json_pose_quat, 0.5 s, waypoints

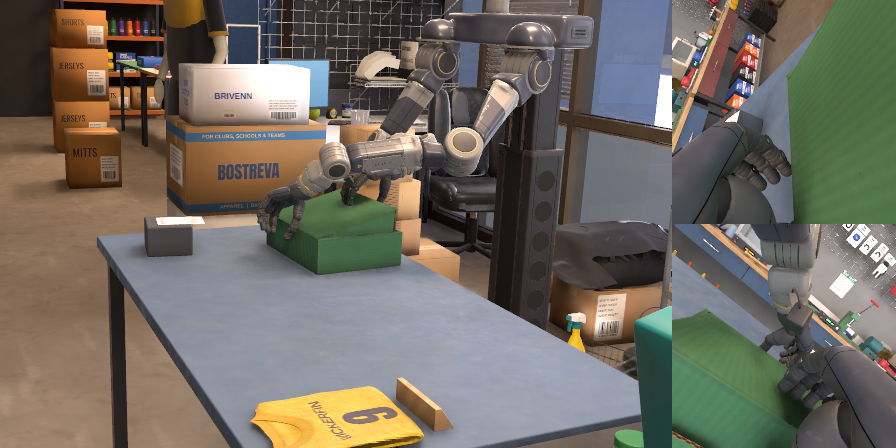R 466 91 921, 45 0 -89, 89 2 45, 60, tips 15 10 125, 21 84 125, 4 85 125, -13 84 122, -28 86 109. L 684 83 869, 31 0 -95, -35 93 -11, 40, tips 15 -19 124, 21 -74 126, 4 -75 125, -13 -75 122, -28 -77 109. Base. Camera 1442 1994 1385, -42 -88 -23, -91 42 3
{"right": {"position": [0.466, 0.091, 0.921], "rotation": [0.162, 0.682, 0.695, 0.162], "gripper": 0.060, "thumb": [0.015, 0.010, 0.125], "index": [0.021, 0.084, 0.125], "middle": [0.004, 0.085, 0.125], "ring": [-0.013, 0.084, 0.122], "little": [-0.028, 0.086, 0.109]}, "left": {"position": [0.684, 0.083, 0.869], "rotation": [0.155, -0.184, 0.970, -0.027], "gripper": 0.040, "thumb": [0.015, -0.019, 0.124], "index": [0.021, -0.074, 0.126], "middle": [0.004, -0.075, 0.125], "ring": [-0.013, -0.075, 0.122], "little": [-0.028, -0.077, 0.109]}, "base": [0.000, 0.000, 0.000]}

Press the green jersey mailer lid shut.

{"right": {"position": [0.463, 0.091, 0.916], "rotation": [0.070, 0.697, 0.710, 0.070], "gripper": 0.042, "thumb": [0.015, 0.016, 0.125], "index": [0.021, 0.080, 0.125], "middle": [0.004, 0.082, 0.126], "ring": [-0.013, 0.079, 0.122], "little": [-0.028, 0.081, 0.109]}, "left": {"position": [0.683, 0.083, 0.869], "rotation": [0.155, -0.187, 0.970, -0.027], "gripper": 0.042, "thumb": [0.018, -0.017, 0.124], "index": [0.021, -0.073, 0.125]}}
